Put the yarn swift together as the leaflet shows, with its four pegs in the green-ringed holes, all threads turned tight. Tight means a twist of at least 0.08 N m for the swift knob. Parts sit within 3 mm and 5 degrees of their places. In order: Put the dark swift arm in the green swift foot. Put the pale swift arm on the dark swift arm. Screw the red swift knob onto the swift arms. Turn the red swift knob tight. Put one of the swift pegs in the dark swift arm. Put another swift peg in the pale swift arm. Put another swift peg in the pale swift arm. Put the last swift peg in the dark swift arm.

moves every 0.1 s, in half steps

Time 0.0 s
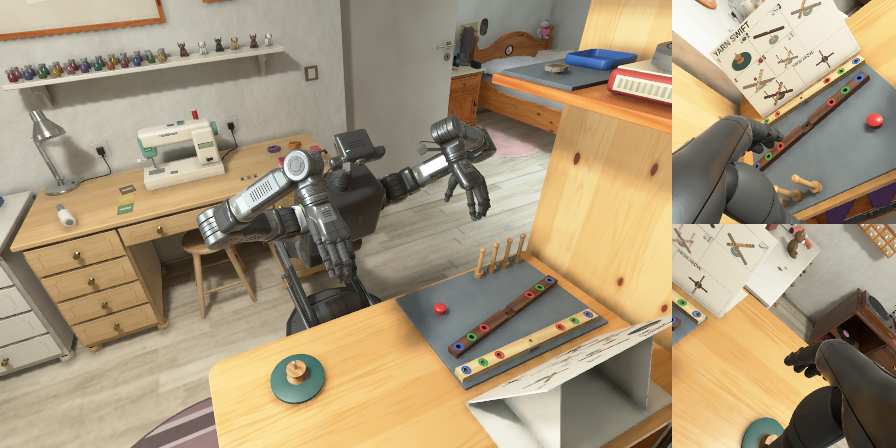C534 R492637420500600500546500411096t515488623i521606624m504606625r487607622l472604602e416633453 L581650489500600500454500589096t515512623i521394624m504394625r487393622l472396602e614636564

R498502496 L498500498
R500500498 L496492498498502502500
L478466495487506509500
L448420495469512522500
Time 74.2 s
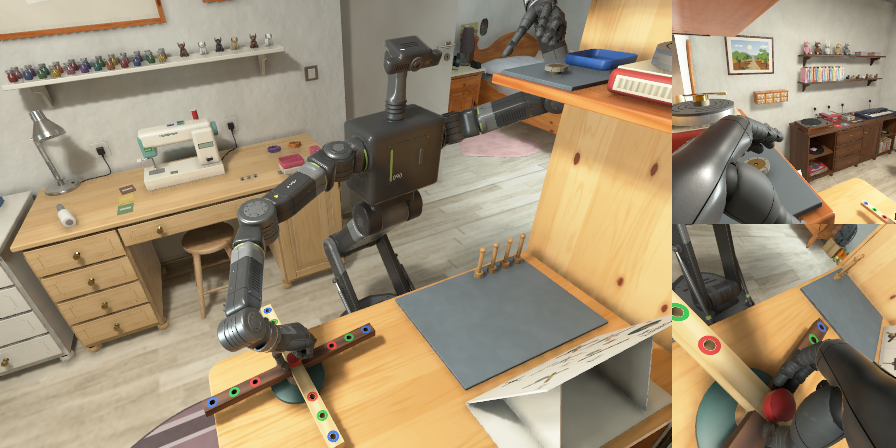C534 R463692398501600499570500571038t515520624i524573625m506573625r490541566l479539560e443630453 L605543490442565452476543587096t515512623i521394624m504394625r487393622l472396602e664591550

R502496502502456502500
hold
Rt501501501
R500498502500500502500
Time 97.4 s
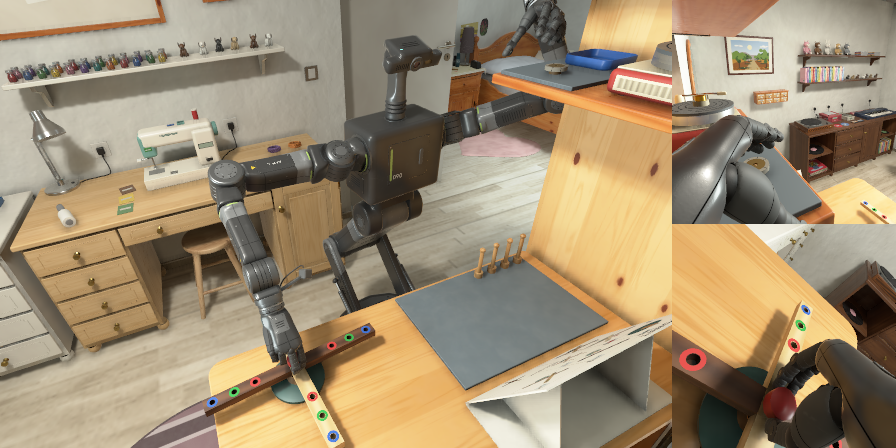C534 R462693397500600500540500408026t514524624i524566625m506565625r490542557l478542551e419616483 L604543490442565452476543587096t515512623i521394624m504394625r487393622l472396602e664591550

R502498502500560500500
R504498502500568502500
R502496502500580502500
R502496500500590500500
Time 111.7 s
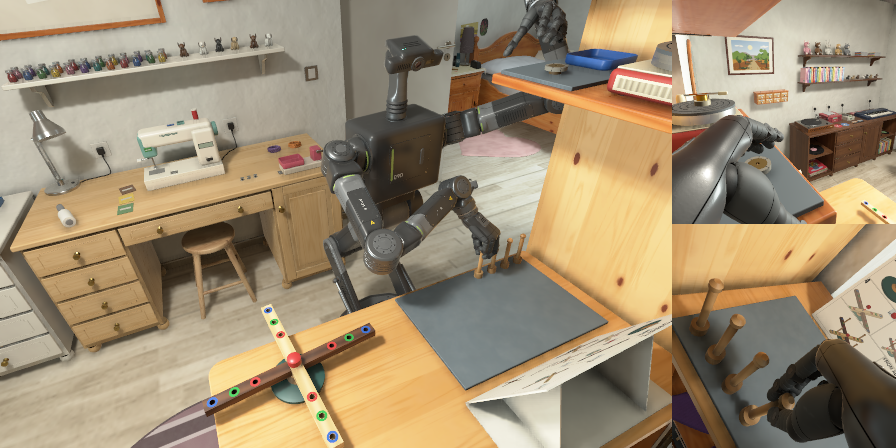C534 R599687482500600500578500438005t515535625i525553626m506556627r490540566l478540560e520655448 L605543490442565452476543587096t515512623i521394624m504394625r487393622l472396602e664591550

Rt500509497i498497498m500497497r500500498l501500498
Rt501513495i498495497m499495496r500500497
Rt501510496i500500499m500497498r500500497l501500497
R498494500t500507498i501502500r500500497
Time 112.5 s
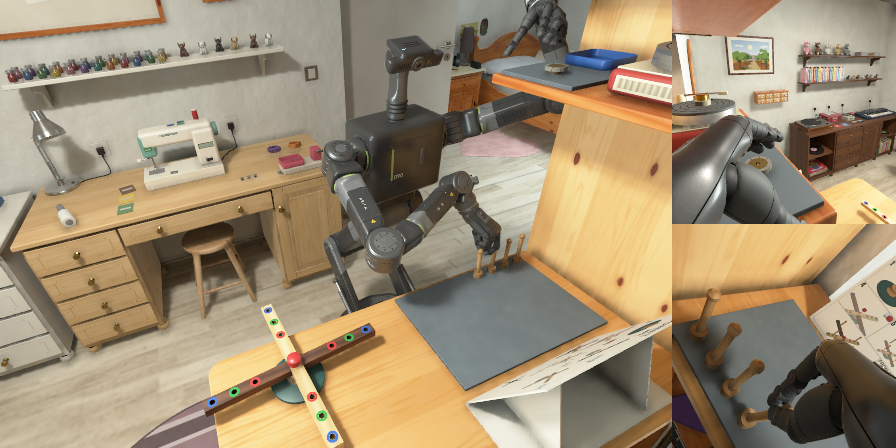C534 R599682482500600500578500438000t516537624i523547625m506556626r490541560l479540554e521653447 L605543490442565452476543587096t515512623i521394624m504394625r487393622l472396602e664591550

R484444491t500508498i500501500e501454482
R477446489m500496498r499501499e491442473
R475454487t501508498i500500499m500497499e487450477
R482474491t501508497i500499499r500501498l500501499
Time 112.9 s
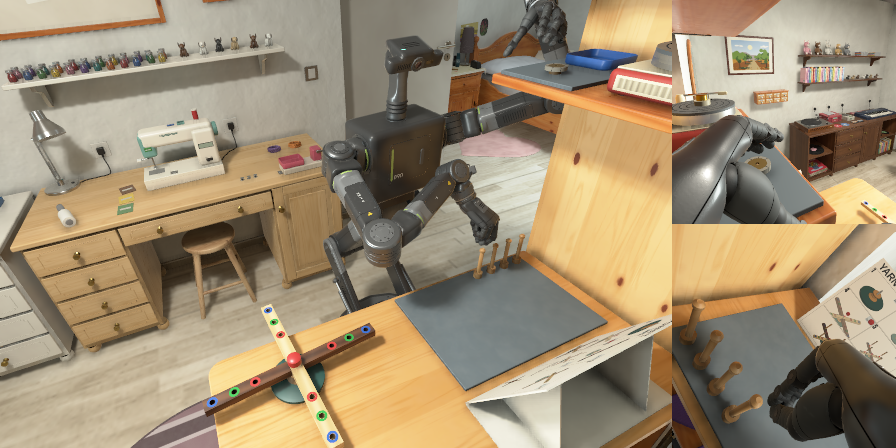C534 R595673479500600500578500437000t515539624i522547625m506550624r490542559l478541553e519644443 L605543490442565452476543587096t515512623i521394624m504394625r487393622l472396602e664591550

Rt501509497m500498499r500501498l500501498
Rt501511497i500498499m500498499r500501498
Rt502511497m500497499
Rt501508498i500499499m500499500r500501498l500501499
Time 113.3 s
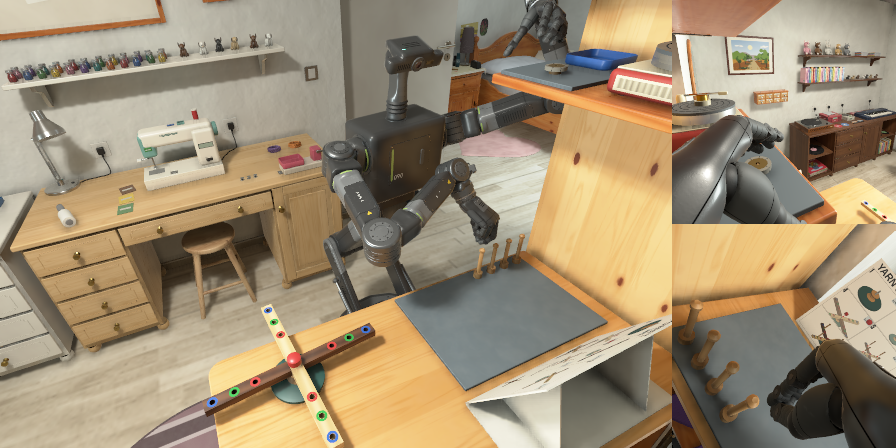C534 R595672479500600500578500438000t514540624i523547625m506550624r490543556l478542551e519643443 L605543490442565452476543587096t515512623i521394624m504394625r487393622l472396602e664591550

Rt501504499i500501500m500500501r500501500l501500500
Rr500499502l501499502
R498500502t501502499i501505501m500502500l500499501
R502506502t500492500i502513502m501511501r500498503l500500503
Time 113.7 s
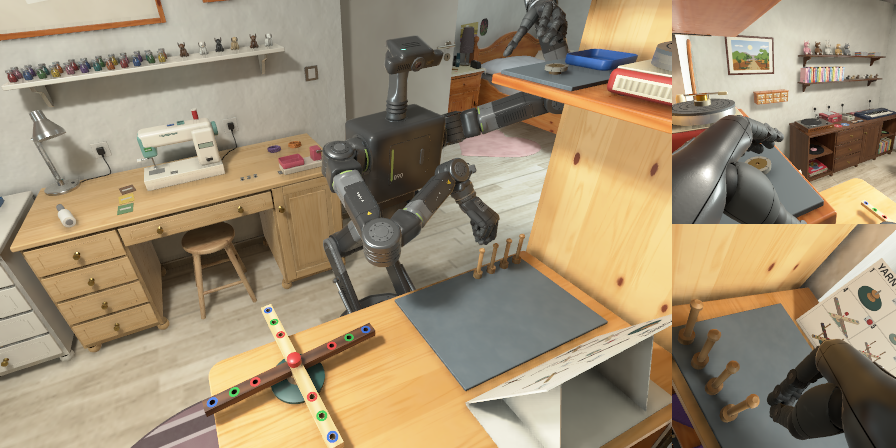C534 R595673479500600500578500438000t515539624i523549625m506551625r490542558l478541553e519644443 L605543490442565452476543587096t515512623i521394624m504394625r487393622l472396602e664591550

R506512504t500482500i502523502m500517501r500499507l501498505
R510516507t500479500i500524499m500520500r500499506l500499503
R510516507m500515500l500500502
R510516507m500509500r500500502l500500502
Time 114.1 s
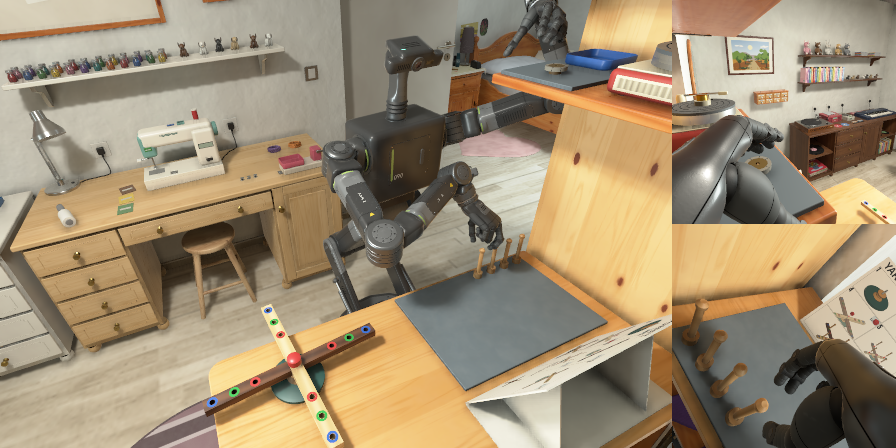C534 R598676480500600500578500438040t515519624i524574625m506574625r490540564l478540557e520645444 L605543490442565452476543587096t515512623i521394624m504394625r487393622l472396602e664591550

R506514504r500500502
R504510504
R502506504l500500501
hold
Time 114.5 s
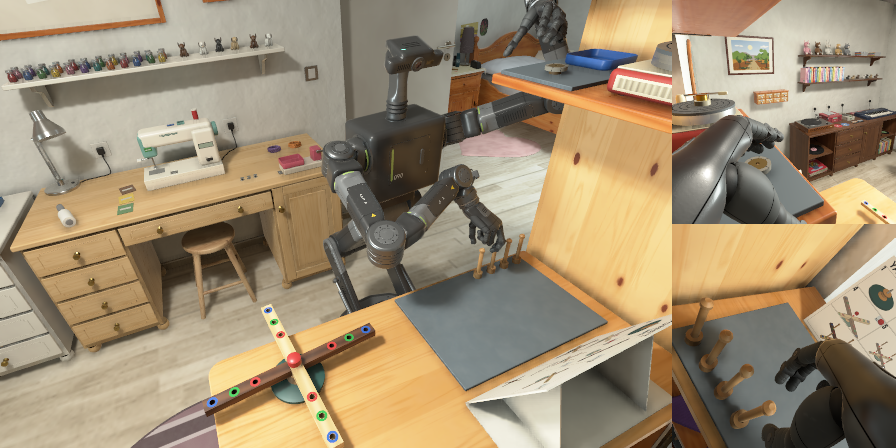C534 R599678481500600500578500437043t515517624i524575625m506576625r490540566l478540559e521647445 L605543490442565452476543587096t515512623i521394624m504394625r487393622l472396602e664591550

Rl500499501
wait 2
R498516502t500505500i500496500m500495500l501500500
R498534502
R496544502i500496500m500495500
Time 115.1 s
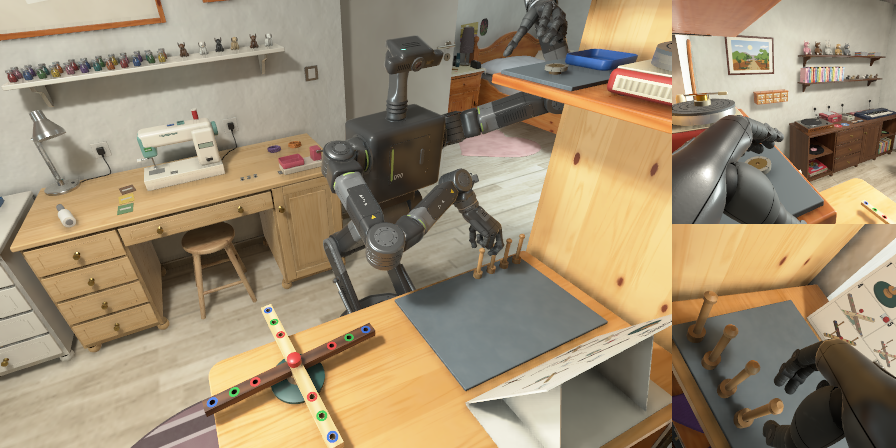C534 R599683481500600500578500438035t515521624i524572625m506571625r490540566l479539559e521649445 L605543490442565452476543587096t515512623i521394624m504394625r487393622l472396602e664591550

R496538502t500504500i500496500m500495500
R498524500i500496500m500495500
R498508500t500504500i500496500m500495500
Rt500504500i500496500m500495500
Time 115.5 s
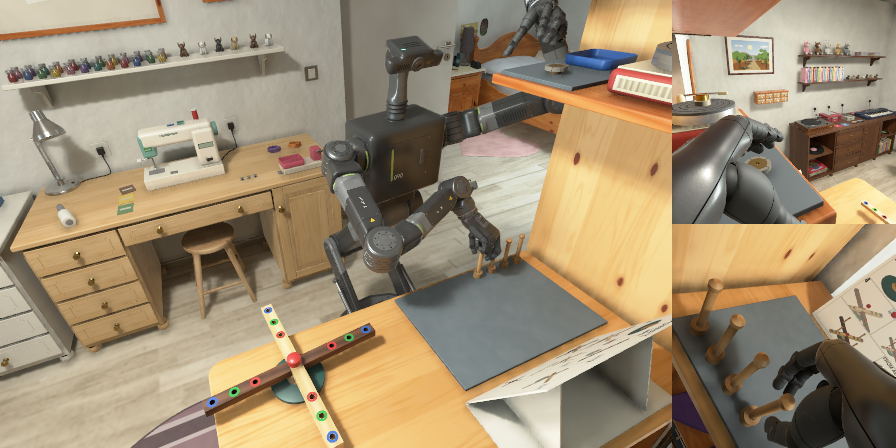C534 R599687482500600500578500438026t515525624i524567625m506565625r490540566l479539559e519652446 L605543490442565452476543587096t515512623i521394624m504394625r487393622l472396602e664591550

Rt500504500i500496500m500495500
Rt500504500i500496500m500495500
Rt500504500i500496500m500495500
Rt500504500i500496500m500495500
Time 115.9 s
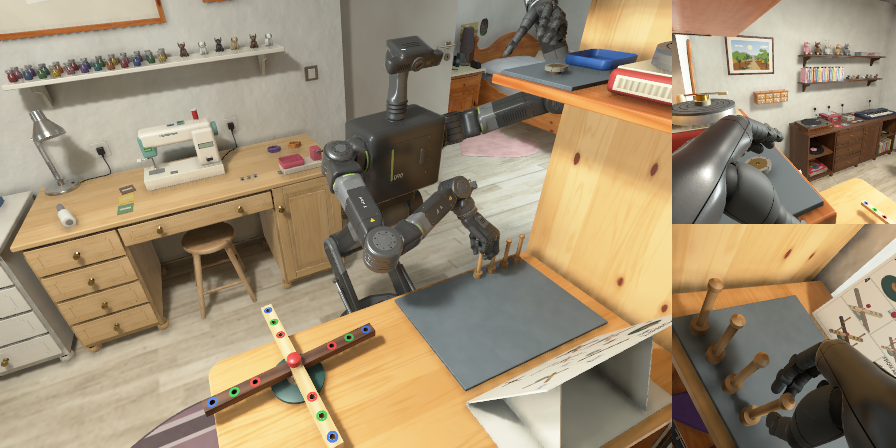C534 R599687482500600500578500438015t515530624i524562625m506559626r490540566l479539559e519652446 L605543490442565452476543587096t515512623i521394624m504394625r487393622l472396602e664591550

Rt500504500i500496500m500494500
Rt500504500i500495500m500494500
Rt500504500i500495500m500494500
Rt500504500i500495500
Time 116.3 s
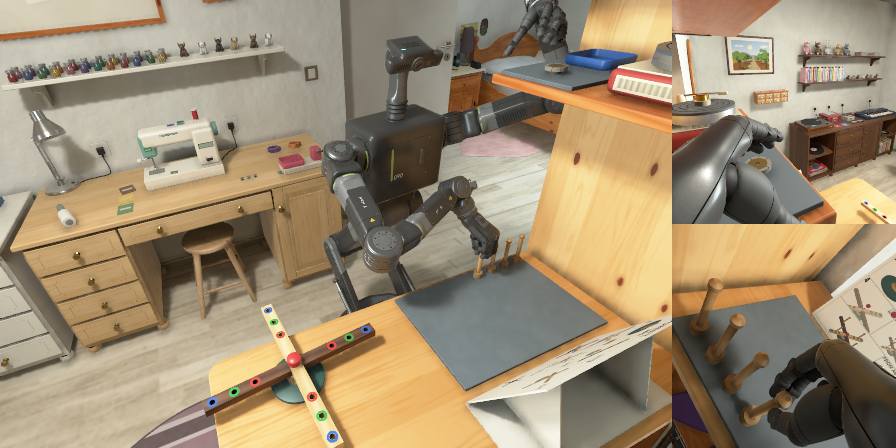C534 R599687481500600500578500438005t515534625i524557626m506552626r490540566l479539559e519652446 L605543490442565452476543587096t515512623i521394624m504394625r487393622l472396602e664591550

Rt500501500i500499500m500499499
Rt500505498i499498499m500498498r500500499
Rt501510497i498496498m500497498r500500497l500500498
Rt501512496i498494498m500496498
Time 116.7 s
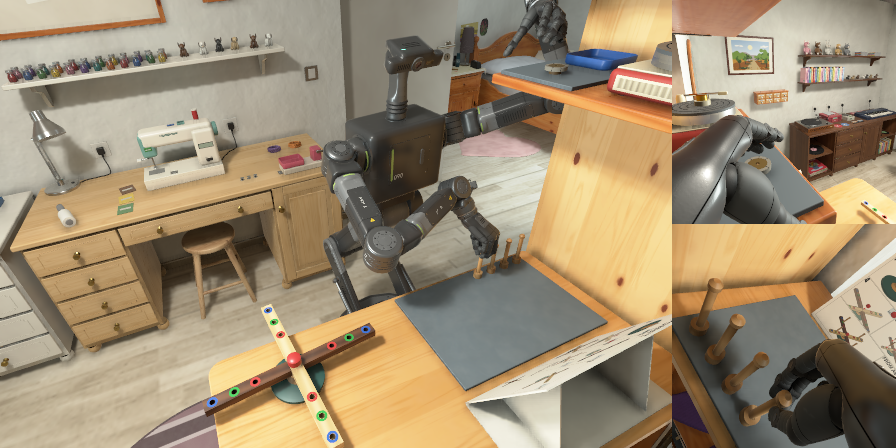C534 R599687481500600500578500438003t515536624i524557626m506550624r490540564l479539558e519652446 L605543490442565452476543587096t515512623i521394624m504394625r487393622l472396602e664591550

Rt501510497r500500497l501500497
R498494500t501510497i499492497m499497499r500500497
R498488500i499491497r500500497l501501498
R498476502m500499500r500500497l500500498
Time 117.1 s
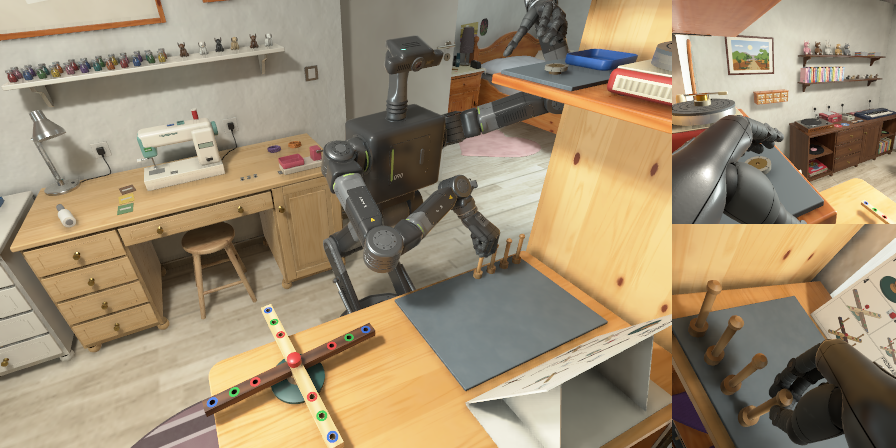C534 R599686481500600500578500437000t514537624i524557626m506548624r490540561l479540555e519651446 L605543490442565452476543587096t515512623i521394624m504394625r487393622l472396602e664591550

R498464502t502510497r500500497l500500498e508476494
R492452498t502506499i498493498m500501501l500500498
R484446493m500501501r500501498l500501498
R477448489t502506498i498492497
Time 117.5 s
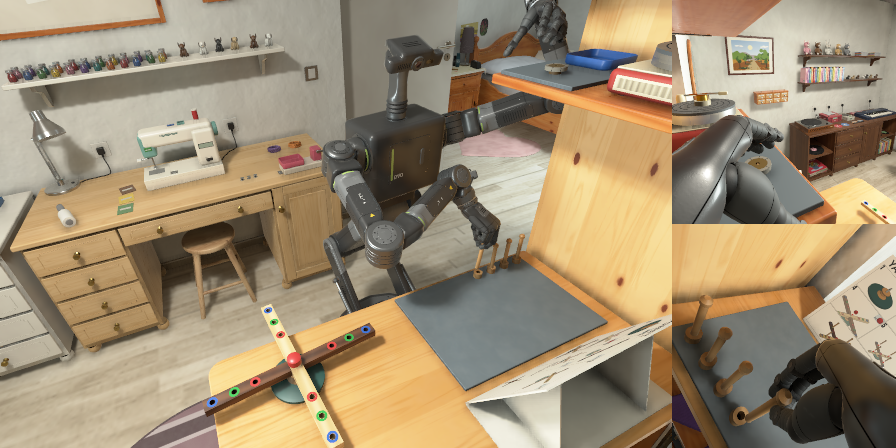C534 R597677481500600500578500438000t514537624i524557626m506548625r490541558l479540553e520647444 L605543490442565452476543587096t515512623i521394624m504394625r487393622l472396602e664590550

R475454485l500501499
R483472489r499501499l500501499
hold
hold
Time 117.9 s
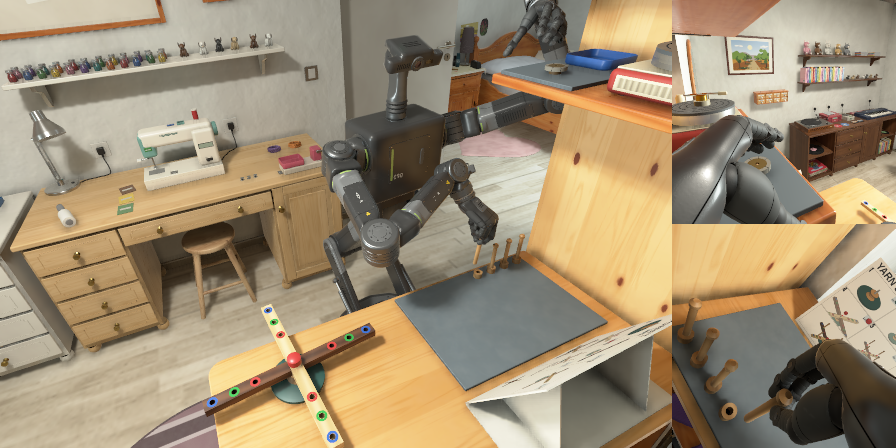C534 R595672479500600500578500438000t514537624i525556626m506548624r490542557l478541552e518644443 L605543490442565452476543587096t515512623i521394624m504394625r487393622l472396602e664591550

Rt503507498r500501499
hold
R485492489500504500500
R466482468500508500500
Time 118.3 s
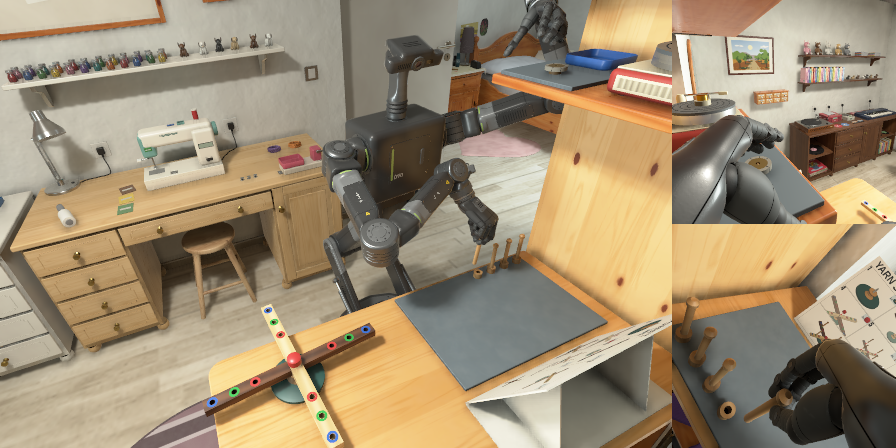C534 R593672478500600500577500436000t514537624i525557626m506548624r490542556l478541551e517644443 L605543490442565452476543587096t515512623i521394624m504394625r487393622l472396602e664591550

R443468443500514500500
R422458421500520498500e411474475
R407454411500524498500e393470478
R401456408498526498500e383472483
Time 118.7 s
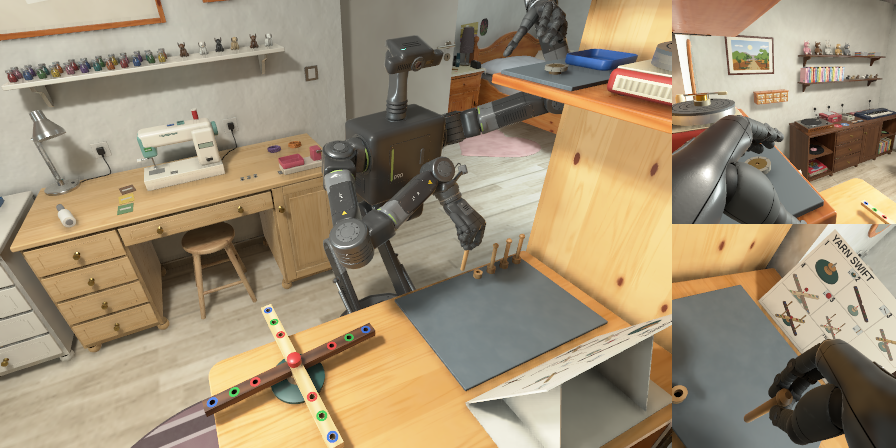C534 R578664462501600500567499426000t514537624i525557626m506548624r490542556l478541551e500639438 L605543490442565452476543587096t515512623i521394624m504394625r487393622l472396602e664591550

R399458410498526500500t504508498i497491497m500501501e378474493
R395462410498528500500t504507498i497492497m500502501
R393464410500528500500t504508497i497491496
R391470414500528500500t503507498i498491497r500501499
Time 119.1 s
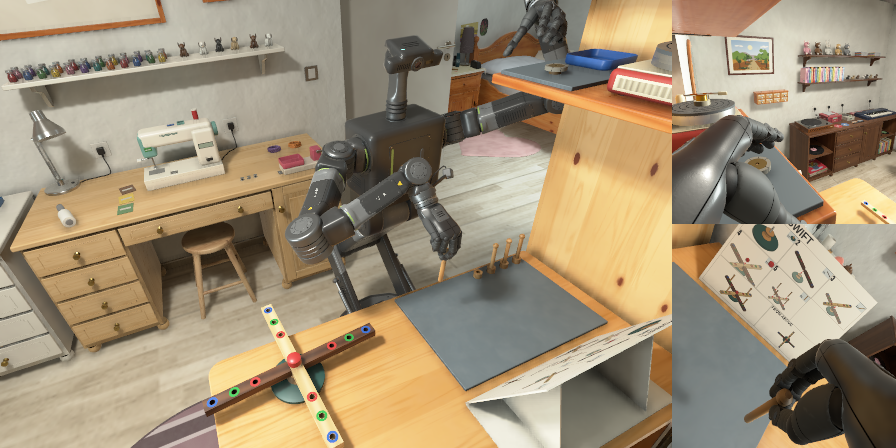C534 R556656443502600499552498415001t515537624i524557626m506549625r490542556l478541551e475635439 L605543490442565452476543587096t515512623i521394624m504394625r487393622l472396602e664591550

R389474416498528500500
R387478417498528500500
R386482419498528500500t503507498i498492497
R384486421498528500500e390470562
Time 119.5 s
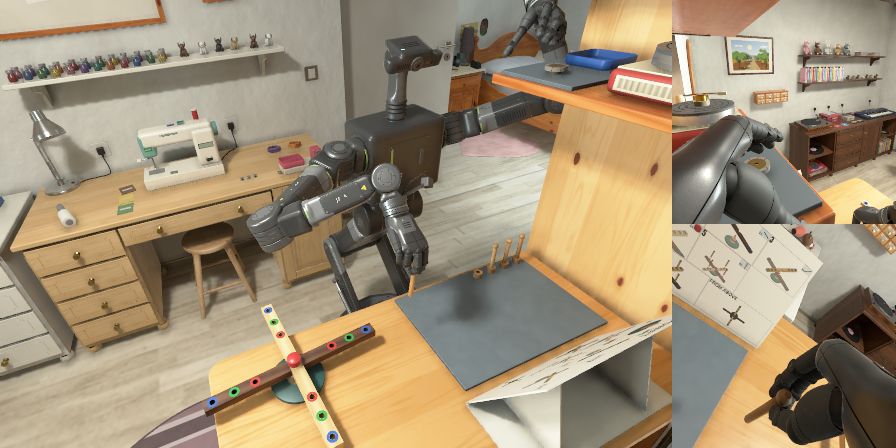C534 R536653428502600498536497407001t515537624i524557626m506549625r490543556l478541551e452631448 L605543490442565452476543587096t515512623i521394624m504394625r487393622l472396602e664591550

R382490425498528498500e400468568
R378494427498528498500
R378498431498528500500
R376502431498528500500t503509497i498491496m501500500
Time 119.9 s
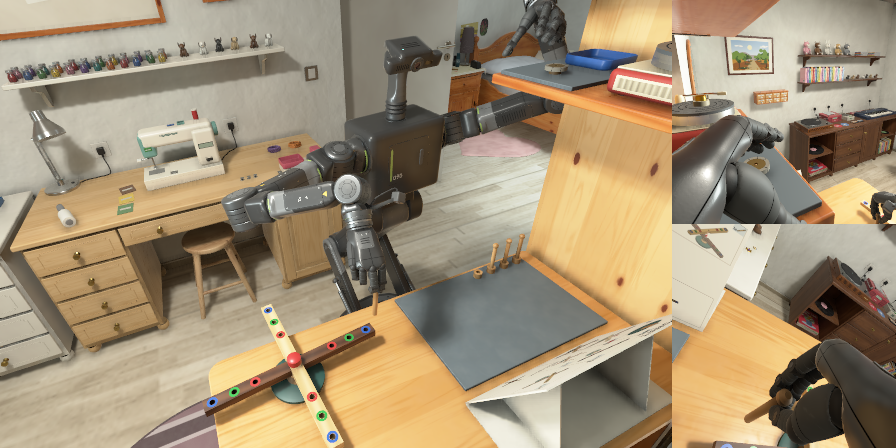C534 R509652412502600497515496401001t515537624i524557626m506549625r490543556l478541551e433625462 L604543490442565452476543587096t515512623i521394624m504394625r487393622l472396602e664591550

R376508433498530500500t503510497i498490496m500499500
R375512437498528498500
R375516443498528498500
R371520445498528500500
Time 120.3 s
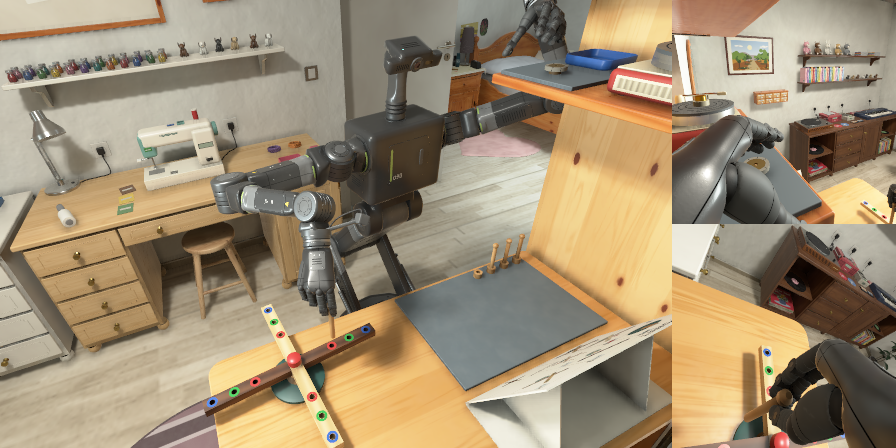C534 R483655399503600495495496400001t515537624i524557626m506549625r490543556l478541551e423620475 L604543490442565452476543587096t515512623i521394624m504394625r487393622l472396602e664591550

R375524449498528500500
R373528449498528500500
R372530453498528500500
R372536455498528500500
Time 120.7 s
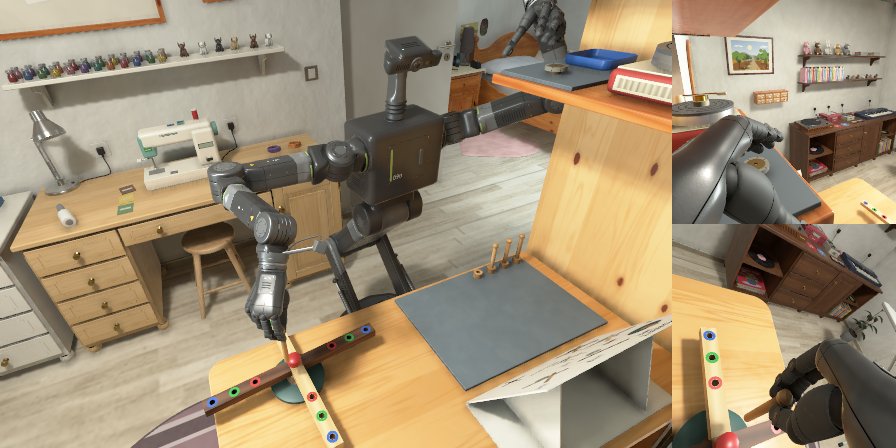C534 R457661389503600494476495403001t515537624i524557626m506549625r490543556l478541551e419615482 L604543490442565452476543587096t515512623i521394624m504394625r487393622l472396602e664591550

R376538459498526500500
R376540463498526500500
R394536470498522500500
R419530477498516500500
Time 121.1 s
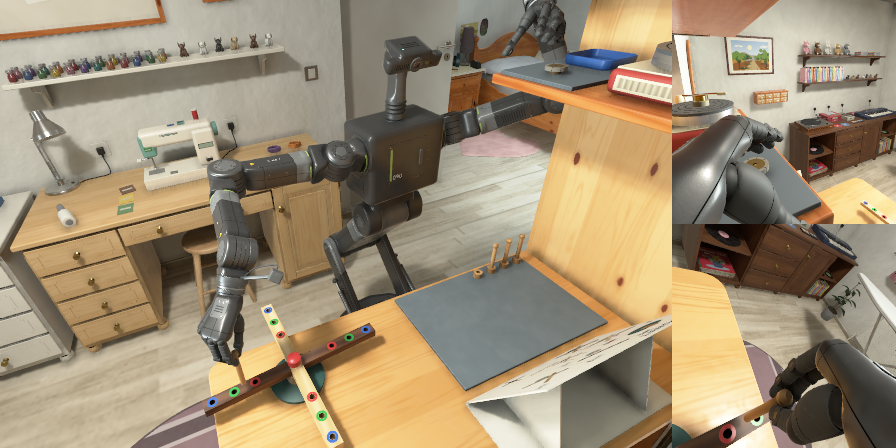C534 R435668382502600493462495408001t515537624i524557626m506549625r490543556l478541551e419614483 L604543490442565452476543587096t515512623i521394624m504394625r487393622l472396602e664591550

R453518485498510500500
R480508493
R498500500t502506498i499492497m500501500
hold
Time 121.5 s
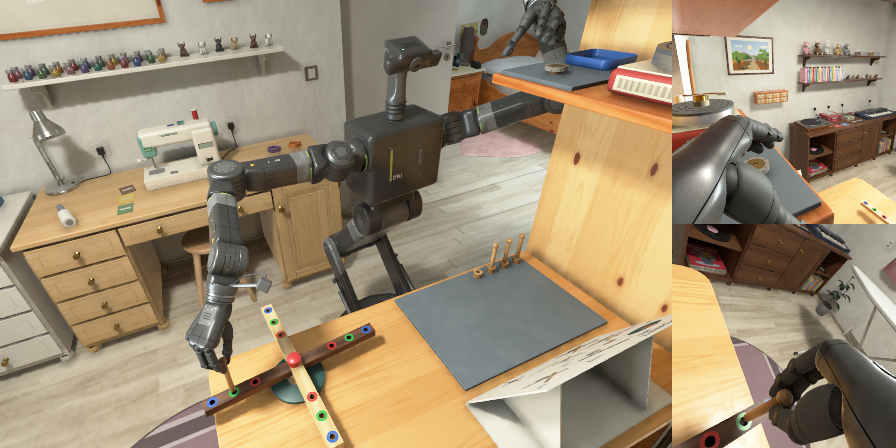C534 R428671380502600493458494410001t515537624i524557625m506549625r490543556l478541551e419615483 L604543490442565452476543587096t515512623i521394624m504394625r487393622l472396602e664591550

hold
Rt502507498
hold
R506498500
hold
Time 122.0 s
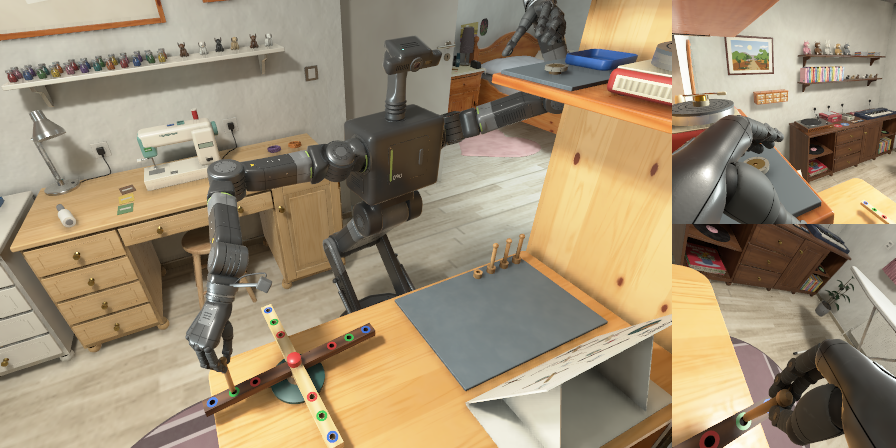C534 R428671380502600492458494410001t515537624i524556625m506549625r490543556l478541551e419615483 L604543490442565452476543587096t515512623i521394624m504394625r487393622l472396602e664591550

hold
hold
R502498500502500500500
R502500500
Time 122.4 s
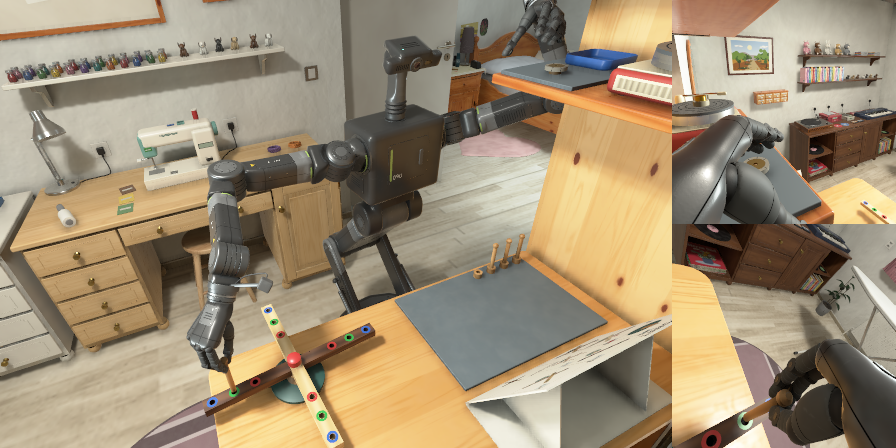C534 R429671380502600493458495410001t515537624i524556625m506549625r490543556l478541551e419615483 L604543490442565452476543587096t515512623i521394624m504394625r487393622l472396602e664591550

R500502500504500502500
R500504502
R502506502
R502508502
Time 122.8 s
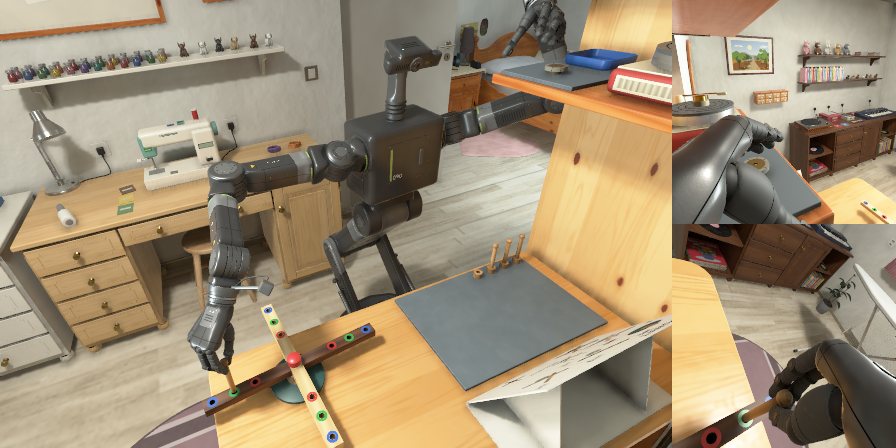C534 R429673380501600495458496409001t515537624i524556625m506549625r490543556l478541551e420615482 L604543490442565452476543587096t515512623i521394624m504394625r487393622l472396602e664591550

R502508500
R502508500
R502508500
R502508500
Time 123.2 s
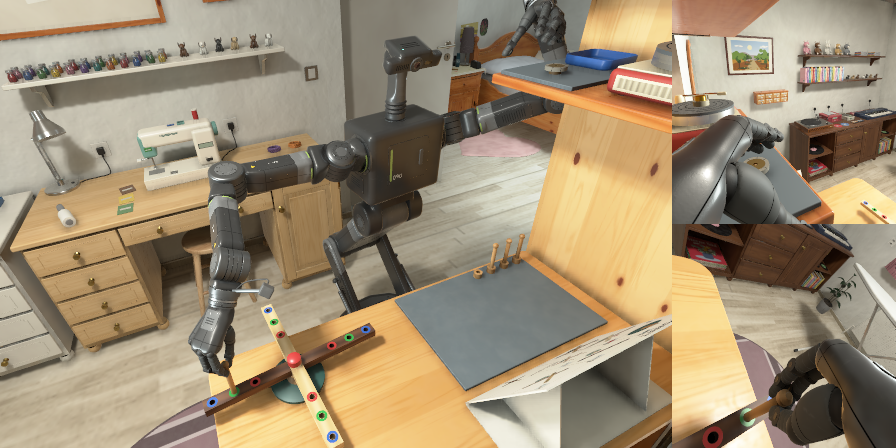C534 R429675380501600495458496409001t515537624i524556625m506549625r490543556l478541551e420616482 L604543490442565452476543587096t515512623i521394624m504394625r487393622l472396602e664591550

R502508500
R502508502
R502508502
R502508500
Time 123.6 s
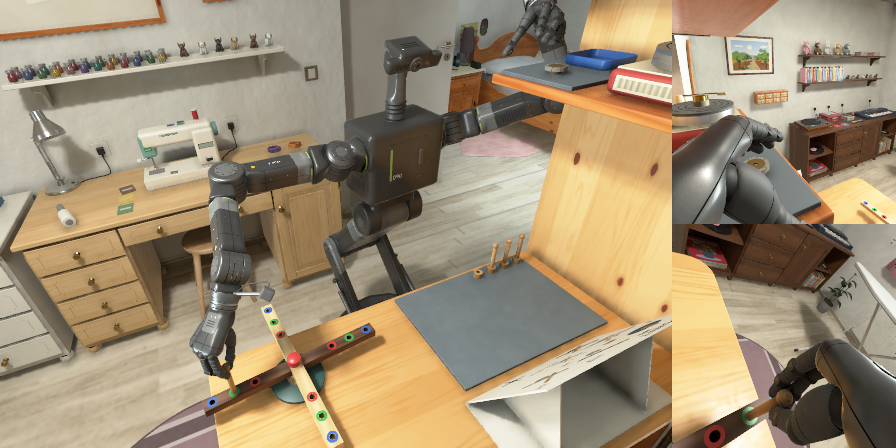C534 R429677381501600495458496409001t515537624i524556625m506549625r490543556l478541551e420616481 L604543490442565452476543587096t515512623i521394624m504394625r487393622l472396602e664591550

R502506500
R502504500
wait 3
Rt501503499i499496499
Rt500499500i500499500
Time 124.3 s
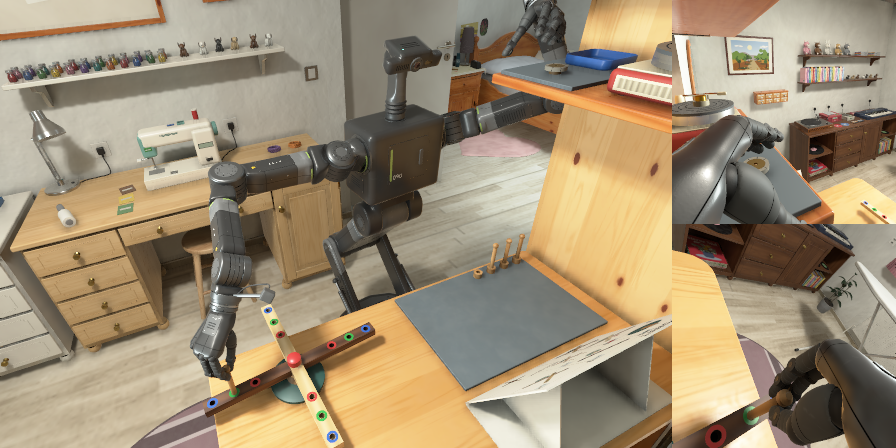C534 R429678380501600495458496409001t515537624i525557625m506549625r490543556l478541551e420616481 L604543490442565452476543587096t515512623i521394624m504394625r487393622l472396602e664591550

Ri500501500m500501500
Rt500499500i500502500m500502500
Rt500498500i500502500m500503500
Rt500497500i500503500m500504500
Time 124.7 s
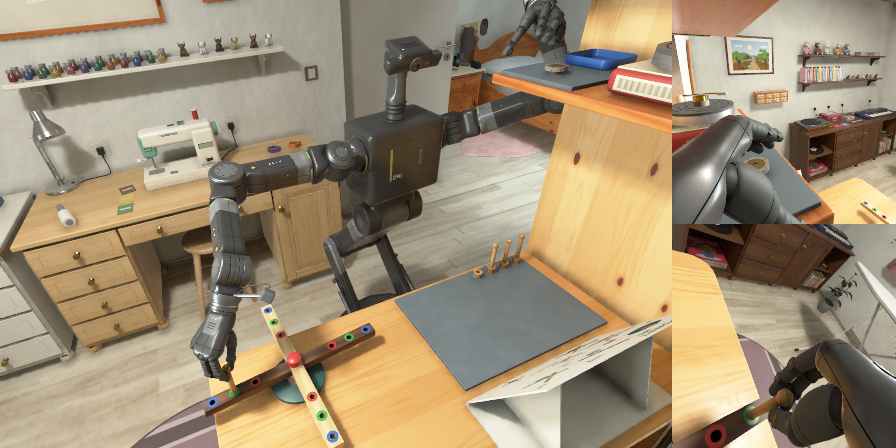C534 R429678380501600495458496409005t515534624i525559626m506551625r490543556l478541551e420616481 L604543490442565452476543587096t515512623i521394624m504394625r487393622l472396602e664591550

Rt500492500i500508499m500513500r500498504l500499502
R502494500t500487500i499512499m500519500r500499503l500498505
R502478502t500485500i499514500m500520500r500498507
R502458502t500490500
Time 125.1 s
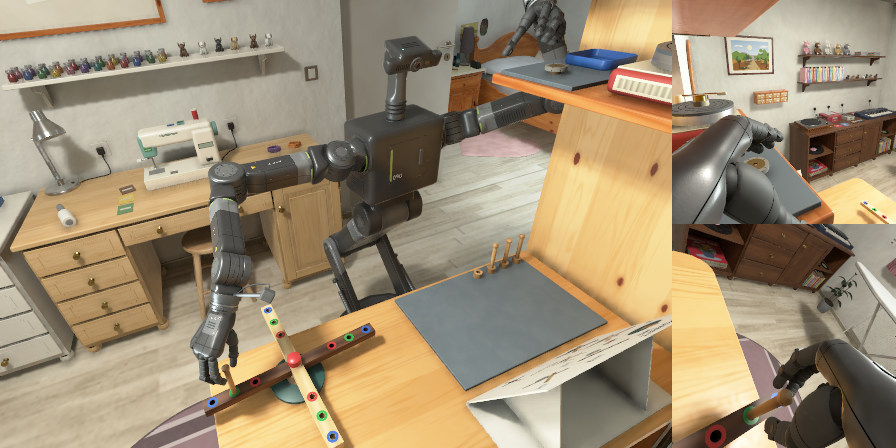C534 R429677380501600495458496409034t515522624i524571625m506570625r490541560l478539556e420616481 L604543490442565452476543587096t515512623i521394624m504394625r487393622l472396602e664591550

R502444502t500496500r500500504l501500502
R510440503r500500502
R543448510500492500500r500500502l501500502
R583462521502484500500l500500502e498504502
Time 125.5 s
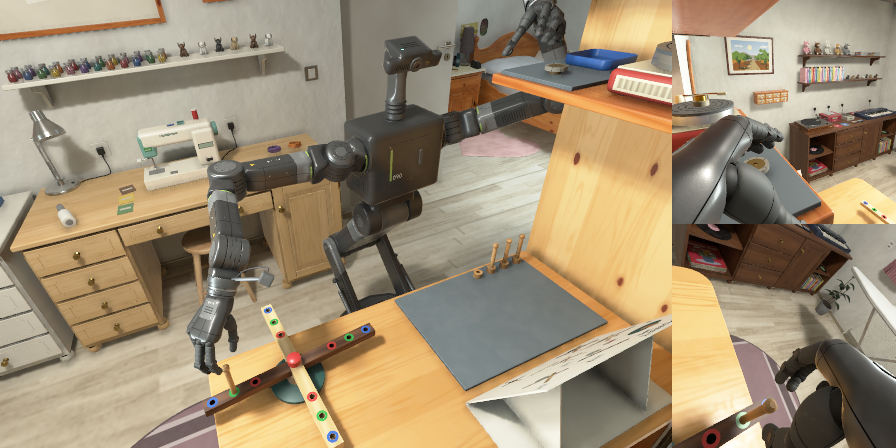C534 R432666381502600494459496409043t514518624i524576625m506576625r490541565l479539558e419615483 L604543490442565452476543587096t515512623i521394624m504394625r487393622l472396602e664591550

R614480531502478500500e500508498
R630494535500476500500r500500501l500500501
R634504542502474502500
R636504544502474502500
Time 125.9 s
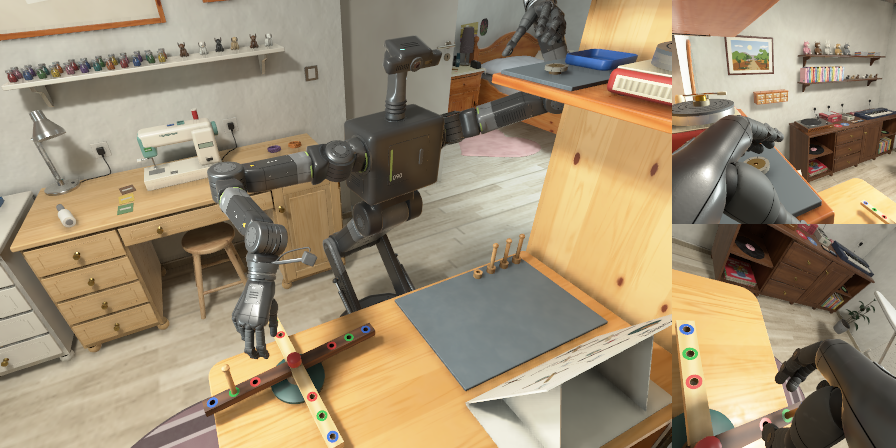C534 R456664388501600495475496403043t514518624i524576625m506576625r490541566l479539559e420616482 L604543490442565452476543587096t515512623i521394624m504394625r487393622l472396602e664591550

R634504546502474500500
R633506550502474500500
R631506552502472500500
R631504554500472500500
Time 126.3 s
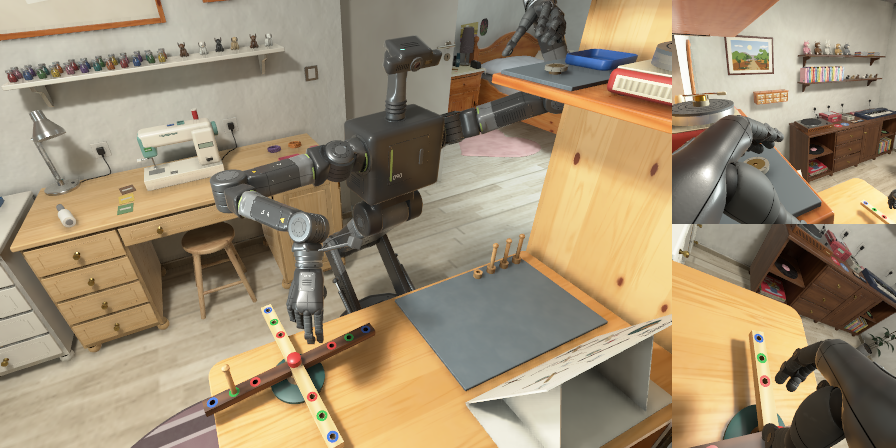C534 R482666398501600496493496400043t514518624i524576625m506576625r490541566l479539559e423620475 L604543490442565452476543587096t515512623i521394624m504394625r487393622l472396602e664591550

R629504555500472500500
R629506559502474500500
R627506561502474500500e552534439
R625506563502474500500
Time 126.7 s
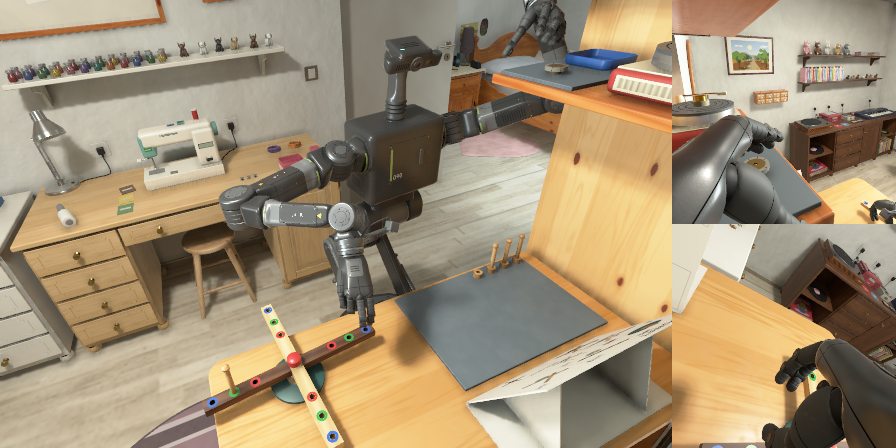C534 R508667410502600497511497401043t514518624i524576625m506576625r490541566l479539559e431627464 L604543490442565452476543587096t515512623i521394624m504394625r487393622l472396602e664591550

R622508565502472500500
R622510569502472500500
R620508571500472500500
R620508573500474500500e599536442
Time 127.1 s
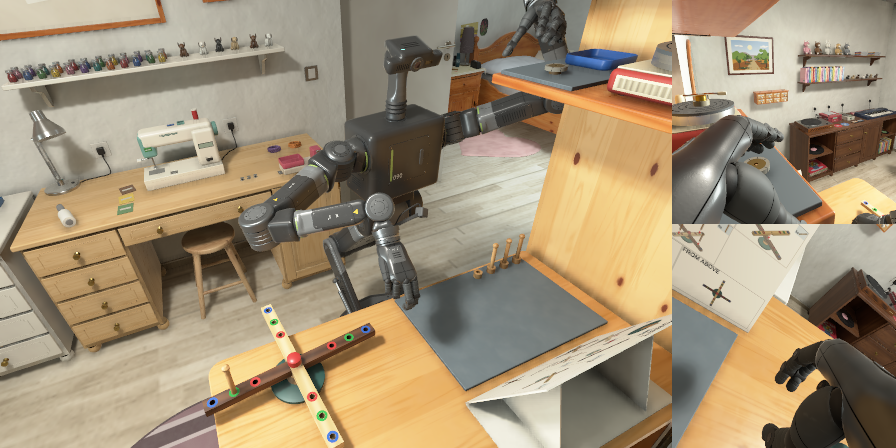C534 R533669423502600498531497405043t514518624i524576625m506576625r490541566l479539559e447635452 L605543490442565452476543587096t515512623i521394624m504394625r487393622l472396602e664591550

R616510575502474502500e607530446
R618510579502474502500e615528450
R613510583500472500500
R611510582500474500500
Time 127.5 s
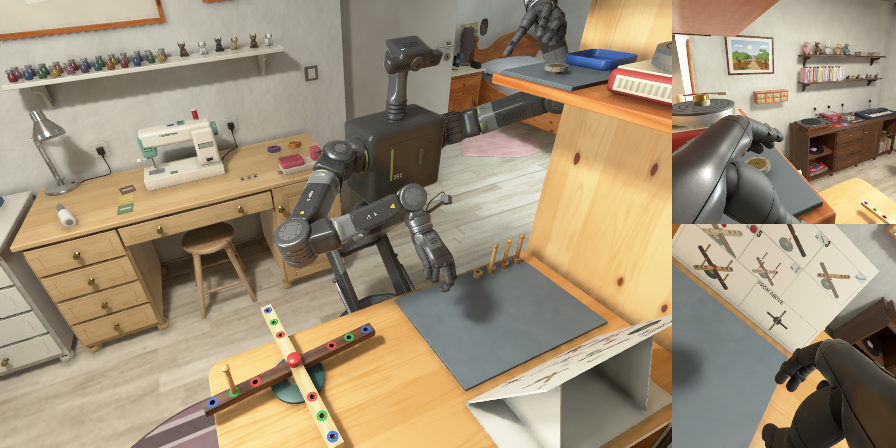C534 R557671438501600499547498412043t514518624i524576625m506576625r490541566l479539559e469641442 L605543490442565452476543587096t515512623i521394624m504394625r487393622l472396602e664591550

R609512586502474500500
R609512588502474500500e627518489
R605510588500474500500
R603510590500474500500
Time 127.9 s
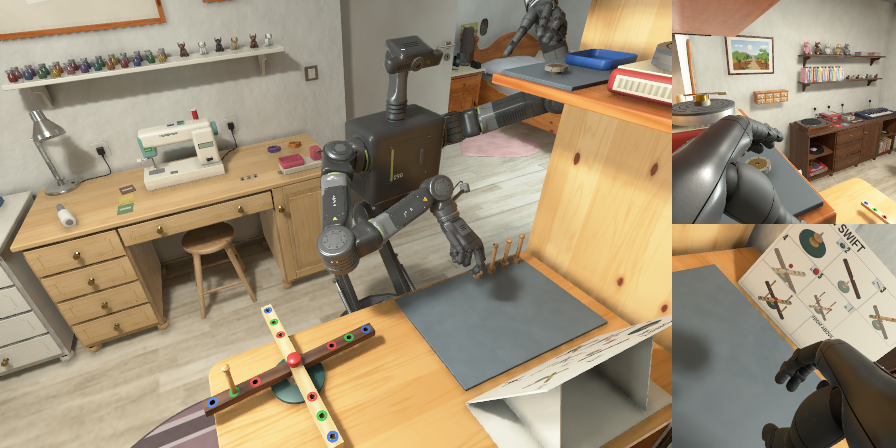C534 R579674456500600499563499422043t514518624i524576625m506576625r490541566l479539559e495645439 L605543490442565452476543587096t515512623i521394624m504394625r487393622l472396602e664591550

R601512594500472500500
R599512596502474500500e615508527
R597512596502474500500e610504532
R589512591500476500500e600502538
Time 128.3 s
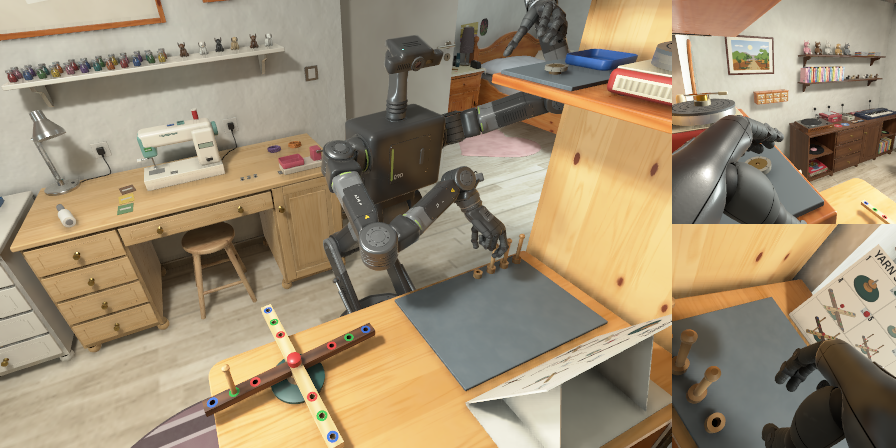C534 R600676475499600500576501435043t514518624i524576625m506576625r490541566l479539559e519647444 L605543490442565452476543587096t515512623i521394624m504394625r487393622l472396602e664590550

R568510574500480498500e576504534
R547504553500486498500
R523502525
hold
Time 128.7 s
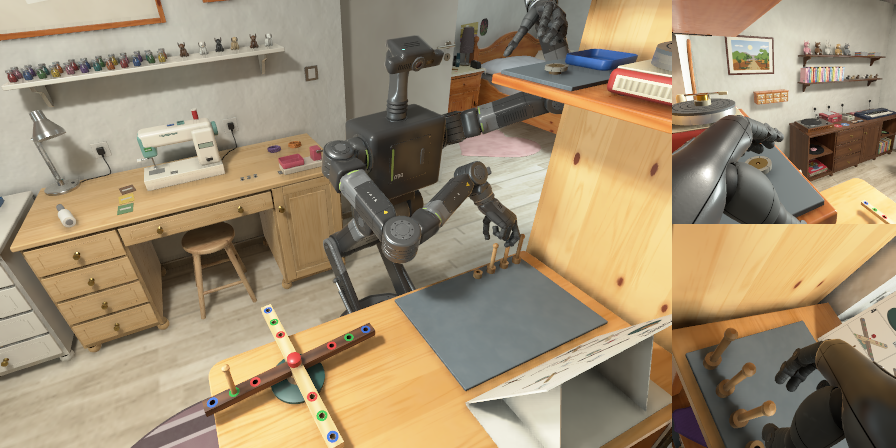C534 R611678486499600500582501443043t514518624i524576625m506576625r490541566l479539559e532647450 L605543490442565452476543587096t515512623i521394624m504394625r487393622l472396602e664590550

hold
R496498500
hold
hold
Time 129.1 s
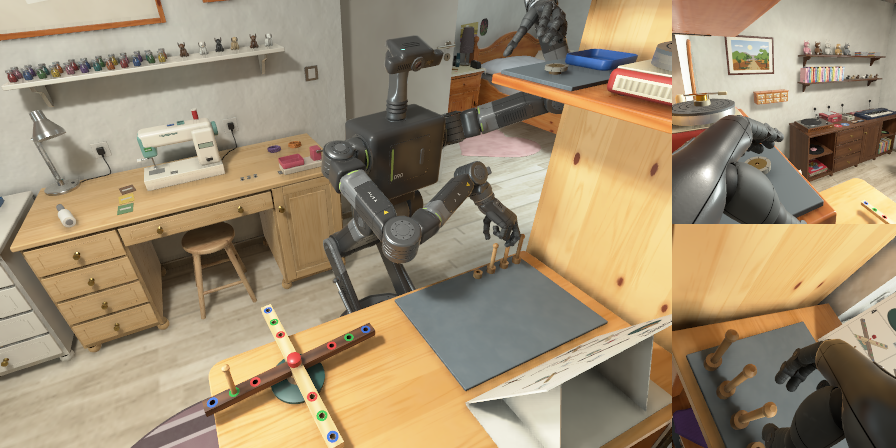C534 R611678486500600500582500443043t514518624i524576625m506576625r490541566l479539559e532647450 L605543490442565452476543587096t515512623i521394624m504394625r487393622l472396602e664590550

hold
R494498500
R492498500
hold
